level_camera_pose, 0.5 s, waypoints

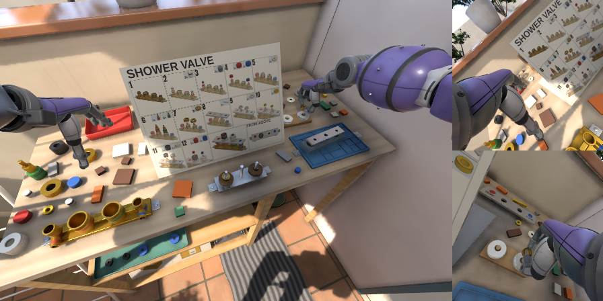R 278 435 538, 0 100 -1, -23 0 97, 8, tips 18 30 107, 18 62 108, 7 44 63, -10 43 56. L -285 310 271, 0 100 0, 0 0 -100, 96, tips 15 12 123, 21 -106 124, 4 -106 125, -13 -107 122. Base. Head 0 52. Camera 488, 0 78 62, 100 0 0
R570609385500600499477500597008t500500500i500500500m500500500r500500500 L429578318500600500500500400096t500500500i500500500m500500500r500500500 B500500500 E500500

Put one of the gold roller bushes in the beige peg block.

R570610385500600500478500597005t499501499i501496498m500500502r500499502
